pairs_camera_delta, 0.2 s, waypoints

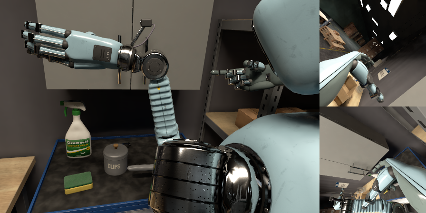R 214 -114 616, -89 -7 -46, -46 4 89, 73, tips 16 23 127, 17 155 127, 7 71 85, -10 64 77, -21 60 67. L -245 -178 498, -67 -39 63, 71 -9 70, 108, tips 16 -23 126, 25 -155 127, 7 -155 127, -11 -156 122, -28 -156 103. Camera 580, 8 -93 -36

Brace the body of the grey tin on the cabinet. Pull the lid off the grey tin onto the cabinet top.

R: position x=-1 y=+0 z=+0 grip=-2 thumb thumb_x=+0 thumb_y=+1 thumb_z=+0 index index_x=+0 index_y=-3 index_z=+0 middle middle_x=+1 middle_y=-1 middle_z=-4 ring ring_x=+0 ring_y=-1 ring_z=-6 little little_x=+1 little_y=+0 little_z=-5 | L: position x=+0 y=+0 z=+0
